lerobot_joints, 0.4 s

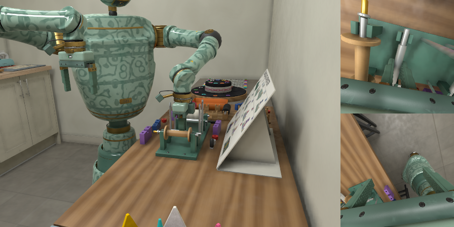R joints 121 56 -106 123 -110 104 -91, 404 -239 250, 0 0 -100, -84 -54 0, 110. L joints 96 20 -112 85 113 -80 132, 508 91 61, 0 -1 -100, -70 71 0, 15. Torso joints 321. Base. Camera 1290 -389 424, -84 46 -30, 49 87 -3
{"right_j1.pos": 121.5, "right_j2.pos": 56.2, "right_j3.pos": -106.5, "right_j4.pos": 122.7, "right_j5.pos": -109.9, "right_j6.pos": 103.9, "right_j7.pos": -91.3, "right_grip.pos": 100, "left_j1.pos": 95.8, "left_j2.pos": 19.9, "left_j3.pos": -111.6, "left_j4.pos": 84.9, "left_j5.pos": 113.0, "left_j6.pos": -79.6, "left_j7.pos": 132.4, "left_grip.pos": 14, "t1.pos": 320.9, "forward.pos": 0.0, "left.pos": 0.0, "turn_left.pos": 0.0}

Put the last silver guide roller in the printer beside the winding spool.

{"right_j1.pos": 121.5, "right_j2.pos": 56.2, "right_j3.pos": -106.5, "right_j4.pos": 122.6, "right_j5.pos": -109.9, "right_j6.pos": 103.9, "right_j7.pos": -91.4, "right_grip.pos": 100, "left_j1.pos": 95.0, "left_j2.pos": 19.7, "left_j3.pos": -111.7, "left_j4.pos": 84.2, "left_j5.pos": 112.3, "left_j6.pos": -79.0, "left_j7.pos": 132.0, "left_grip.pos": 9, "t1.pos": 320.9, "forward.pos": 0.0, "left.pos": 0.1, "turn_left.pos": 0.0}
